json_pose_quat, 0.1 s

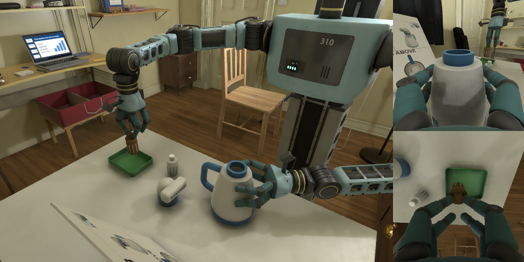R 570 -326 135, -1 0 -100, 21 -98 0, 14, tips 18 -15 131, 19 15 131, -19 12 130, -19 -13 130. L 494 27 101, 71 -71 0, -71 -71 -1, 69, tips 18 42 131, 19 -44 131, -19 -56 131, -19 55 131. Base. Camera 882 264 522, -61 -60 -52, -71 71 1
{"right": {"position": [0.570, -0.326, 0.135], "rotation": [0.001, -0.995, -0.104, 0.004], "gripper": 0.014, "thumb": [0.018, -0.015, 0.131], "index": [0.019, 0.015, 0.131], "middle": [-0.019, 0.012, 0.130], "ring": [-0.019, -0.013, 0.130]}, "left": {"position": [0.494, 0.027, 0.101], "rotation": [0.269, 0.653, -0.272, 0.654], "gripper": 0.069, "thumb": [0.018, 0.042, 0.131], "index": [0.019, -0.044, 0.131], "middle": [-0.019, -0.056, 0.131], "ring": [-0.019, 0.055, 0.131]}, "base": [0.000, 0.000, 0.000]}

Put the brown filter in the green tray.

{"right": {"position": [0.574, -0.342, 0.120], "rotation": [-0.002, -0.995, -0.104, 0.002], "gripper": 0.000, "thumb": [0.018, -0.011, 0.130], "index": [0.019, 0.008, 0.129], "middle": [-0.019, 0.009, 0.129], "ring": [-0.019, -0.011, 0.129]}, "left": {"position": [0.495, 0.026, 0.101], "rotation": [0.269, 0.653, -0.272, 0.653], "gripper": 0.054, "thumb": [0.019, 0.015, 0.128], "index": [0.018, -0.002, 0.121], "middle": [-0.020, -0.017, 0.129], "ring": [-0.020, 0.020, 0.130]}}
